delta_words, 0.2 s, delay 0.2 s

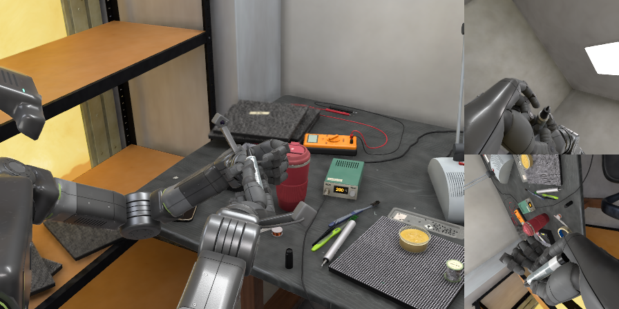R 18 442 777, -6 -35 93, 35 87 35, 9, tips 15 30 124, 24 54 126, 7 53 125, -10 42 56, -22 42 51. L 16 432 782, -30 -24 -92, -88 45 17, 21, tips 17 -22 107, 17 -72 107, 6 -44 74, -10 -40 65, -22 -39 58. Camera 1546, -2 46 89, 100 4 0

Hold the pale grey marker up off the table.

R right 0 tipaway 0 close 9t502512497i498491497m499497498r500500500l501500500 L right 2 up 2 away 18 close 1t500500500i500500500m500500500r500500500l500500501
